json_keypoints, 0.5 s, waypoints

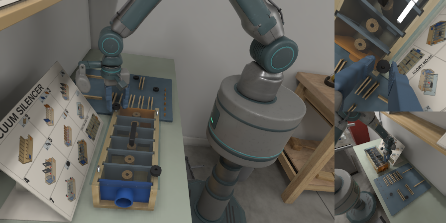R 577 166 127, 0 -1 -100, 87 50 0, 38. Base. Camera 353 820 621, 2 -81 -58, -98 -12 14
{"arm": {"points": [576.9, 166.9, 247.3, 552.0, 151.8, 127.3, 602.2, 180.4, 127.2]}, "base": [0.0, 0.0, 0.000]}

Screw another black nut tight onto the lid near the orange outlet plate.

{"arm": {"points": [561.1, 174.7, 247.3, 562.7, 145.3, 127.4, 560.0, 203.0, 127.2]}, "base": [0.1, 0.1, 0.000]}
